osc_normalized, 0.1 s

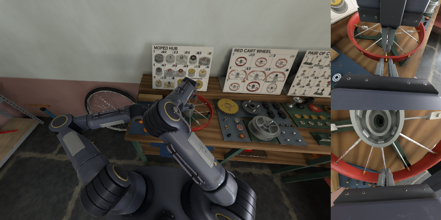R 481 -14 81, -15 25 -96, -86 -50 0, 2. L 454 31 79, 38 -65 -66, -86 -50 0, 12. Base. Head 5 52. Camera 48 8 678, 61 5 -79, 9 -100 0

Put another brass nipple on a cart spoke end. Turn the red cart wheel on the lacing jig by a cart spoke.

[0.000, 0.000, 0.000, 0.000, 0.000, 0.000, 1.00, 0.002, -0.003, -0.050, 0.000, 0.000, 0.000, 0.78, 0.000, 0.000, 0.000, 0.000, 0.000]
